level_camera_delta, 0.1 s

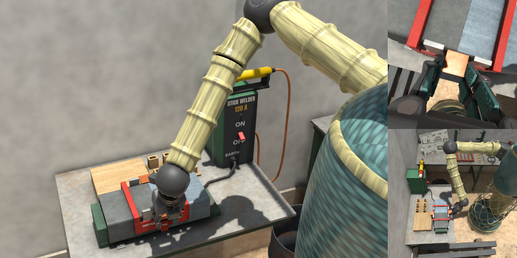R -94 931 962, -14 91 38, 93 -1 36, 38. Base. Camera 1049, -1 55 84, 100 1 0

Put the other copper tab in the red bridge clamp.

R500505500500500500462 B500500500
